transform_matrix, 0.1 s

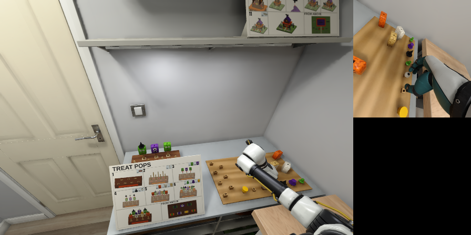R 270 -629 98, 0 0 -100, -51 -86 0, 38, tips 15 20 124, 23 73 125, 7 74 125, -10 40 66, -21 40 60. Base. Head -23 33. Camera 71 -42 759, 77 -33 -54, -40 -92 0
matrix: 0.863 -0.505 0.002 0.270 -0.505 -0.863 0.002 -0.629 0.001 -0.003 -1.000 0.098; gripper: 0.038; thumb: 0.015 0.020 0.124; index: 0.023 0.073 0.125; middle: 0.007 0.074 0.125; ring: -0.010 0.040 0.066; little: -0.021 0.040 0.060
base: 0.000 0.000 0.000
head: -0.409 0.574

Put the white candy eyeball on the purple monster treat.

matrix: 0.800 -0.600 0.004 0.246 -0.600 -0.800 0.002 -0.651 0.002 -0.004 -1.000 0.087; thumb: 0.015 0.020 0.125; index: 0.023 0.074 0.125; ring: -0.010 0.040 0.065
